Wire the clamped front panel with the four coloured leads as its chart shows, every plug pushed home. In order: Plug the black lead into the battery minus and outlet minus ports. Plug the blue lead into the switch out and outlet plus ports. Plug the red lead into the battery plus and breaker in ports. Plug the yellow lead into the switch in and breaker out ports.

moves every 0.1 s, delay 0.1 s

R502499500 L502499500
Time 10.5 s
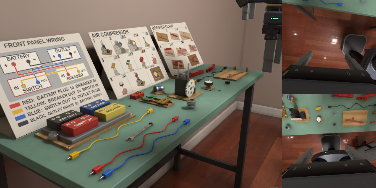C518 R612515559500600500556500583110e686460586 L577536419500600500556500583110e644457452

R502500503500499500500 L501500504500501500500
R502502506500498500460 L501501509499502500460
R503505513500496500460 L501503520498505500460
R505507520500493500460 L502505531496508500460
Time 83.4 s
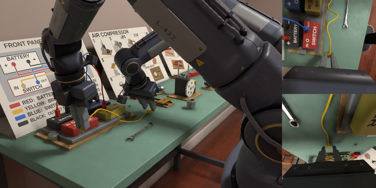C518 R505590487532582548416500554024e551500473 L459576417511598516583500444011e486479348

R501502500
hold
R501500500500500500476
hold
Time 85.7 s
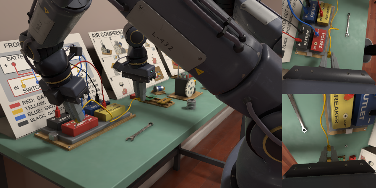C518 R497579483508598518421495561011e566494482 L455572421520591537586502450011e482483341

R489490495485503513500 L495494505509497495500
R489490496485503513500 L495494506510497495500
R490490495485503513500 L495494507510497495500
R490490495486503513500 L495494506509497496500
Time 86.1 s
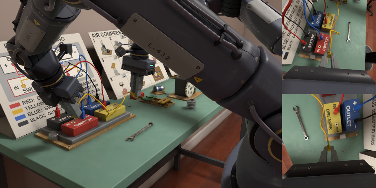C518 R491575481488599495425494566011e574495488 L452569424525583550588502453011e479487337

R490490495486503513500 L495494505509498496500
R489490495486503513500 L496494506509498496500
R489490495485503513500e516521516 L495494506510497495500
R489489495485503513500 L495494506510497495500
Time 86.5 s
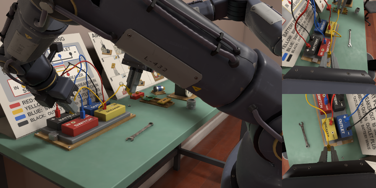C518 R486571479469592477429494570011e581499493 L450567427528574561590502457011e477491333

R490490495485503513500 L495494506509498495500
R490490495486503513500 L495494506509498496500
R490491495486503513500 L496494506509497496500
R489492495486503512500 L496496506509497496500
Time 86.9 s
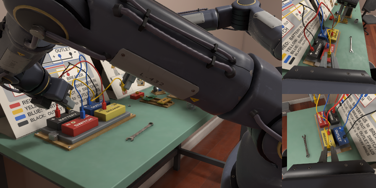C518 R481567477452578461433496574011e588508499 L447565430530563572592501460011e474497330

R490494495487503511500 L497498507508498496500
R489500494490502509500 L498504508507498497500
R490507493493501507500 L501509509505499497500
R491513492496501504500 L503514510
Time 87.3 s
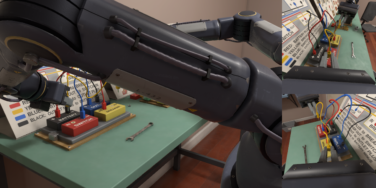C518 R477565475439562450437499577011e591519503 L446564433531553579593500464011e471503328

R492516493 L504516510
R494515494 L504515508
R497510496 L503510504
R499505497 L502505502
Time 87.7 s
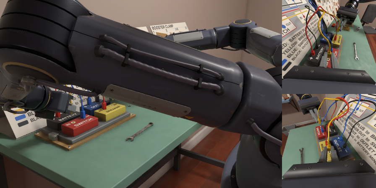C518 R473571472436558449437500578011e588525503 L447571437532550580593499464011e468509330

hold
R501500500 L501500500
R501500500
hold
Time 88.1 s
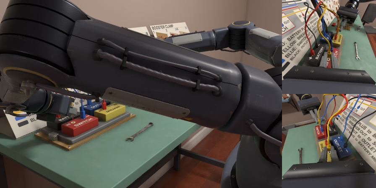C518 R472573472436558449437500578011e587526503 L447573438531551580593500464011e468510331

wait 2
R501502499 L501502499
R501504499 L501504499
R501505499 L501505499
R501504500 L501505500
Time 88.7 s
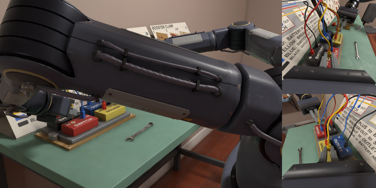C518 R472574472436558449437500578011e587526503 L447574437531550580593500464011e468511331

R501505500 L501505500
R501506500 L501505499
L500504499
hold
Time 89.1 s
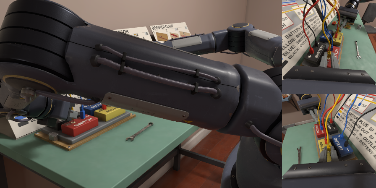C518 R472576472436557449437500578011e587528503 L447576438531550581593500464011e467512331

R501501500
hold
hold
R501504500 L501505500
R501507500 L501508500
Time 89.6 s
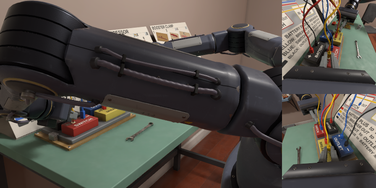C518 R472577472436557449437500578011e587528503 L447576438532550581593499464011e467513331

R501509500 L500509500
R501509500500500498500 L500510500498500500500
R501511500 L500511500
R501512500 L501512500
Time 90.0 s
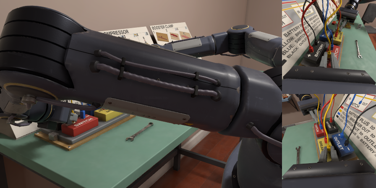C518 R472578472436557449437500578011e587530503 L447577438532550581593499464011e467514331

L501509500
hold
hold
R501504500501500498513 L501505499498499501513
R501502500 L501502499
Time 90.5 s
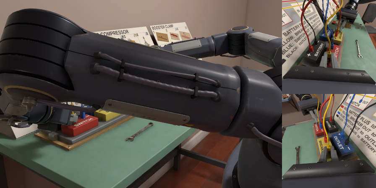C518 R472579472436557448437500578011e586531503 L447578438532550581593499464011e466515331

R501501500
hold
R501499499 L501501499
hold
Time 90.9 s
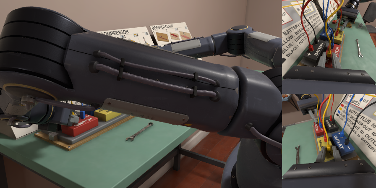C518 R472580472437558448437501578024e586530503 L447579437531551580593499464024e467514331

hold
hold
hold
hold
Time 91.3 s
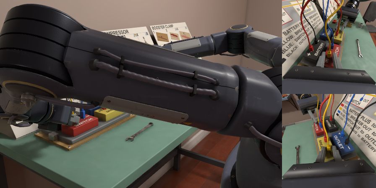C518 R472579472437558449437501578024e586529503 L447579437531551580593499465024e467513331

R503498501 L500498497
R505496503 L499496494
R509491506 L498492489
R514487508 L497489484
R520481509e519492503 L497483478
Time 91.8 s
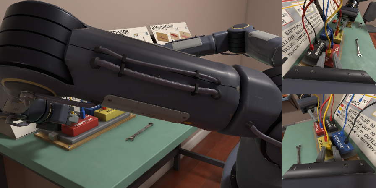C518 R474578473437558449437501578024e588528504 L446577435531551580593499464024e467512329

R525476508e524489503 L499477473
R529471507 L503472469
R533467505 L507469467
R535465502 L509467466
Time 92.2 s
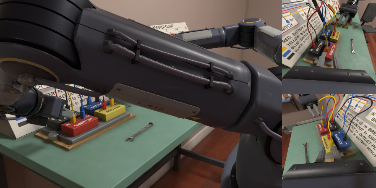C518 R484568477437558449438501578024e599522505 L446569425531551580594500465024e472505321

R534465501 L510467466
R530469500 L509470470
R525474500500499500500 L507476475
R518481501 L505482482
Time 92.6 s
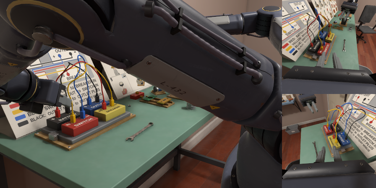C518 R497554477437558449438501578024e612513503 L449556411530551580594500465024e481494311

R512489500 L504489489
R506495500 L502495495
hold
hold
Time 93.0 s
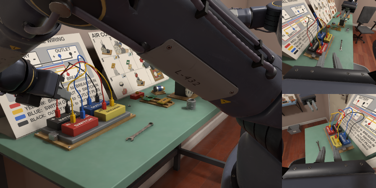C518 R503549478437558449437501578024e618509501 L450550406531551580594499465024e485490308

hold
hold
R501499499
hold
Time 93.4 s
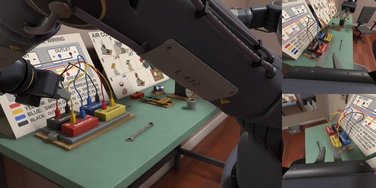C518 R502549478437558449437501578024e618509501 L450550406531551580593499464024e485490308

hold
hold
hold
hold
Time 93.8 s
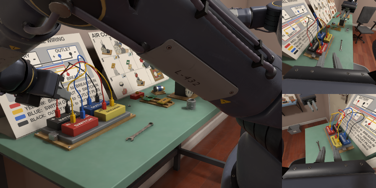C518 R502549478437558449437501578024e618509501 L450550406531551580593499464024e485490308

done
